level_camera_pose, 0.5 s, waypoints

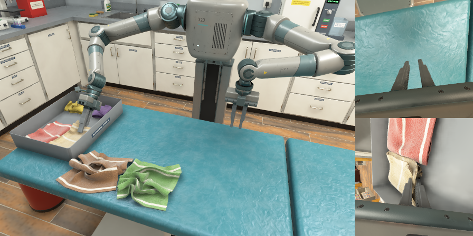R -448 691 897, -22 72 -66, 22 69 68, 9. L 277 592 834, 0 100 0, 95 0 -32, 26. Base. Camera 724, 1 56 83, 100 -3 0
R388673474478572434522569568009 L569648458500600500595500468026 B500500500

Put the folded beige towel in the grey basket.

R388672475478572434522570568028 L569648458500600499595500468026 B500501500
